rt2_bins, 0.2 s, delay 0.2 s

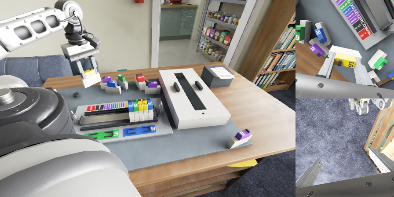R 298 -358 301, 0 0 -100, 0 100 0, 110. L 231 582 145, 0 1 -100, -99 -12 -1, 42. Base. Head 49 40. Camera 96 64 410, 51 58 -64, 75 -66 0

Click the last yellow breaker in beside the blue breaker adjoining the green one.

0 128 128 128 128 128 128 0 131 103 128 127 129 156 188 128 128 128 128 128
